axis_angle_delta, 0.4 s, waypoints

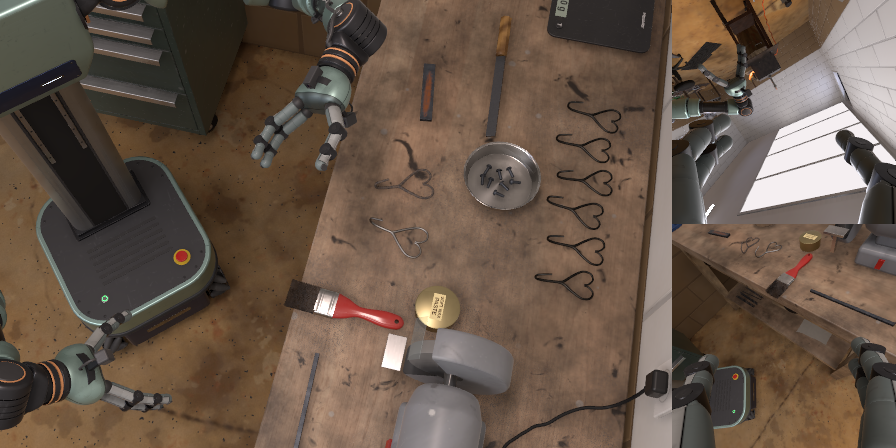R 651 -19 203, -4 68 -73, 99 -8 -12, 126, tips 0 -75 146, 12 74 147, -12 74 147. L 568 316 407, 57 -82 -7, 72 45 53, 104, tips 0 61 145, 12 -60 146, -12 -60 146. Camera 1075 105 1386, -36 20 -91, 51 86 -2

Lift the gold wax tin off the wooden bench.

right position: 0.0 0.0 0.0; rotation: 0.86 -0.45 0.24 0.1
left position: 5.9 4.5 5.2; rotation: -0.95 0.23 0.21 37.8; gripper: 10.4; thumb: 0.0 0.0 0.0; index: 0.0 0.0 0.0; middle: 0.0 0.0 0.0
